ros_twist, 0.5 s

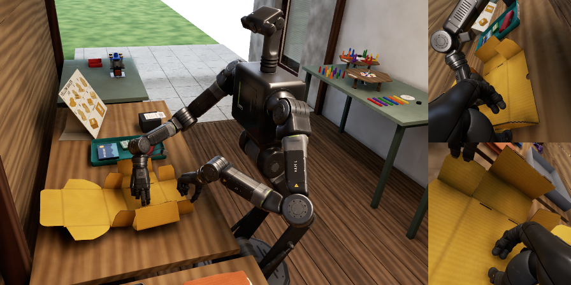R 481 -10 817, 0 0 -100, 17 99 0, 19, tips 15 30 124, 23 63 125, 6 65 125, -10 41 65, -21 39 58. L 335 112 892, 20 -2 -98, -38 92 -9, 34, tips 14 -23 124, 24 -71 125, 7 -71 125, -10 -40 66, -21 -39 60. Base. Camera 656 1136 1728, -33 -81 -48, -94 35 5

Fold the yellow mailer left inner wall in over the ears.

right_twist: {linear: {x: 0.000, y: 0.000, z: 0.000}, angular: {x: 0.00, y: 0.00, z: 0.00}}
right_gripper: {position: 0.023}
right_thumb: {thumb_x: 0.000, thumb_y: 0.000, thumb_z: 0.000}
right_index: {index_x: 0.000, index_y: 0.000, index_z: 0.000}
right_middle: {middle_x: 0.000, middle_y: 0.000, middle_z: 0.000}
right_ring: {ring_x: 0.000, ring_y: 0.000, ring_z: 0.000}
right_little: {little_x: 0.000, little_y: 0.000, little_z: 0.000}
left_twist: {linear: {x: 0.000, y: 0.005, z: -0.054}, angular: {x: 0.00, y: 0.00, z: 0.00}}
left_gripper: {position: 0.020}
left_thumb: {thumb_x: 0.000, thumb_y: -0.007, thumb_z: 0.002}
left_index: {index_x: 0.000, index_y: 0.010, index_z: 0.001}
left_middle: {middle_x: 0.000, middle_y: 0.015, middle_z: 0.000}
left_ring: {ring_x: 0.000, ring_y: 0.000, ring_z: 0.000}
left_little: {little_x: 0.000, little_y: 0.000, little_z: 0.000}
cmd_vel: {linear: {x: 0.000, y: 0.000}, angular: {z: 0.000}}
